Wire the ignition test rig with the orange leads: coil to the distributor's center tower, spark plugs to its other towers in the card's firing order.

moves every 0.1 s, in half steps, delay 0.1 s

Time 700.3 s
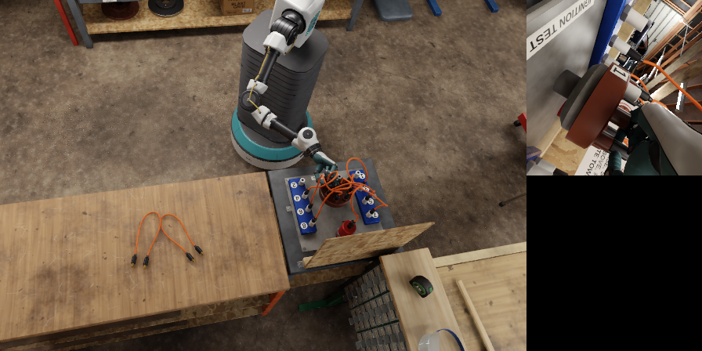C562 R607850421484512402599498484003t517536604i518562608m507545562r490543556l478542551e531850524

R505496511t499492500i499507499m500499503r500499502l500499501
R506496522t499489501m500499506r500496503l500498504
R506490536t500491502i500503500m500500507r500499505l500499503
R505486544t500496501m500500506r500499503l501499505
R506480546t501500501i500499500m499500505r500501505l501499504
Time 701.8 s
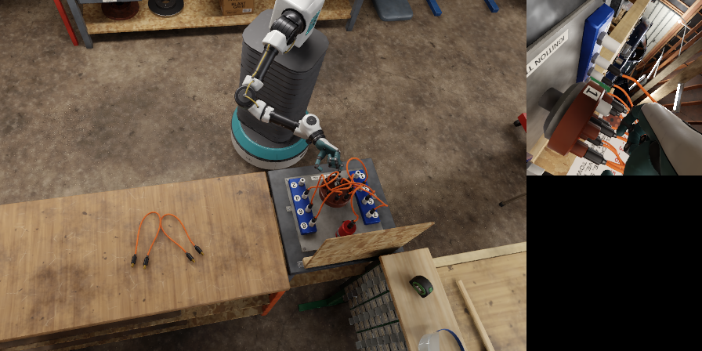C562 R609846436484513402599497484036t516513614i515585619m506544574r490540566l478539560e524844524

R516494601i501502502
R517496612i500502501
R518496607t500499501
R517496592
R511496563
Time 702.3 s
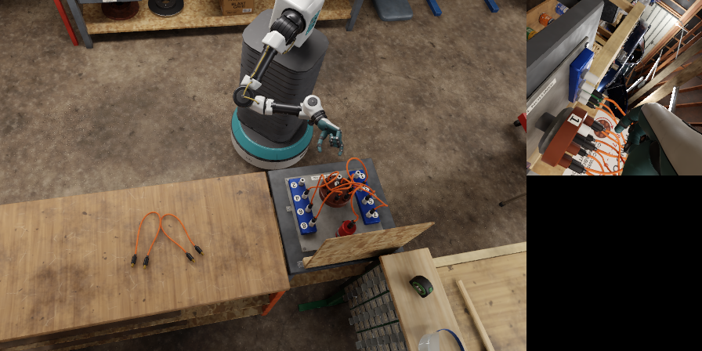C562 R614845464485513402599497484047t515504624i515589624m506544574r490540566l478539560e525858535

R508496530
hold
hold
hold
R500498503
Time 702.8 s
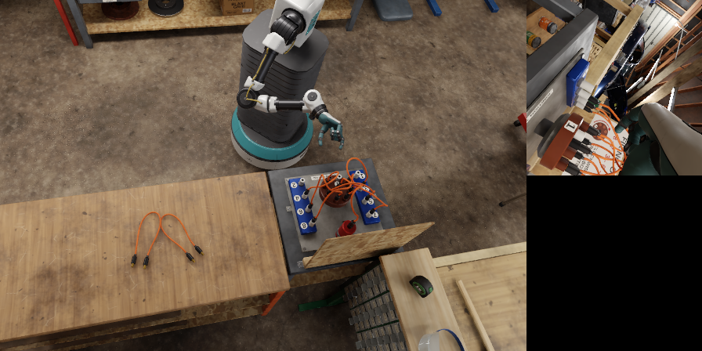C562 R614845467484513402599497484048t515504624i515589624m506544574r490540566l478539560e528863539

hold
B500498499
B501493496
B502485492
B503476488
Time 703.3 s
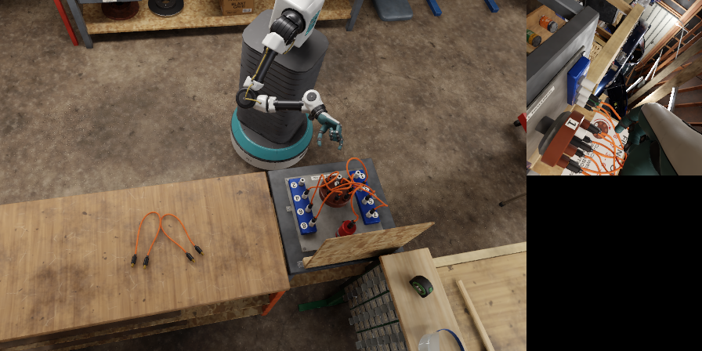C562 R611844465483512402598497483048t515504624i515589624m506544574r490540566l478539560e525863536

B504468484
B505461481
B506455478
B506450475
B506447473
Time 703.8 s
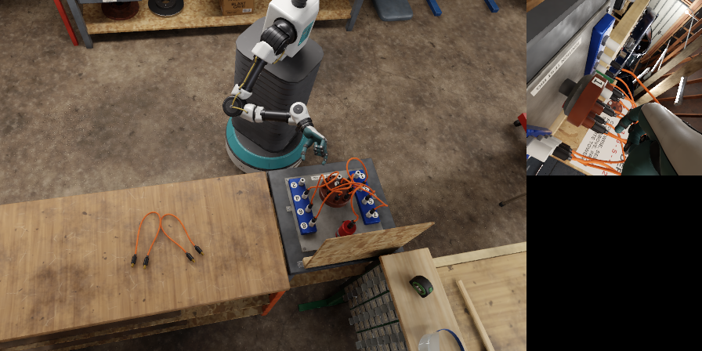C562 R589845443476513404597497475048t515504624i515589624m506544574r490540566l478539560e508863521

B506444471
B506444471
B506444472
B506445473
B506447473
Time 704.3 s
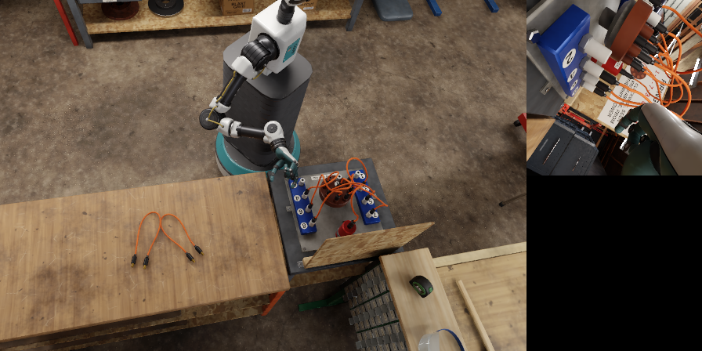C562 R558845419467513406594497466048t515504624i515589624m506544574r490540566l478539560e488863506

B506451475
B505457478
B505463481
B504470485
B503477488
